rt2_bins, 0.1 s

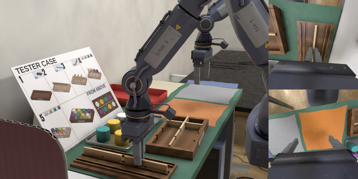R 412 -169 129, 0 0 -100, 0 100 0, 110. L 391 404 35, 0 -1 -100, -8 100 -1, 7. Base. Camera -7 1102 472, 48 -83 -28, -87 -50 -2

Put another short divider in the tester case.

0 128 128 128 128 128 128 0 128 128 128 128 128 128 254 128 128 128
